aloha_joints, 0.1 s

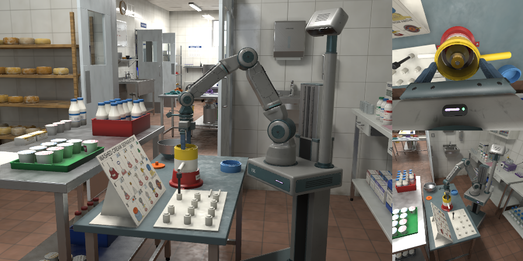R joints 56 24 33 109 -16 52 23, 463 -226 200, 0 0 -100, -62 -78 -1, 106. Torso joints 467. Base. Camera 1249 1441 609, -44 -88 -18, -89 45 0
[0.981, 0.413, 0.579, 1.908, -0.278, 0.900, 0.407, 0.96, 0.467, 0.000, 0.000, 0.000]

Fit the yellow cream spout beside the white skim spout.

[0.982, 0.413, 0.579, 1.908, -0.277, 0.899, 0.407, 1.00, 0.467, 0.000, 0.000, 0.000]
